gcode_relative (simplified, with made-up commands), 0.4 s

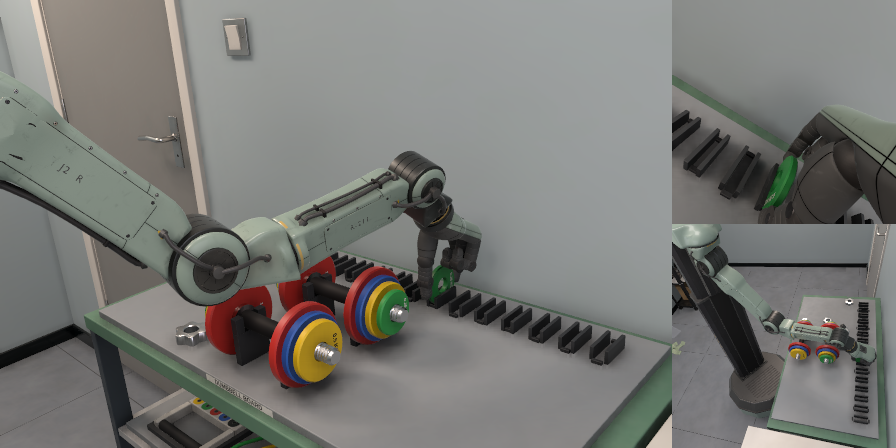R 713 333 57, -8 11 -99, 81 59 0, 40, tips 20 15 149, 18 96 150, 8 52 79, -13 50 70. Base. Camera 387 -696 554, 13 93 -33, 98 -17 -8

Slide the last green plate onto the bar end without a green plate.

G91 G1 X0.2 Y-0.7 Z15.8 A0.0 B0.0 C0.0 S25.2
M100 (middle) 0.0 1.2 -0.9
M100 (ring) 0.0 0.8 -1.4
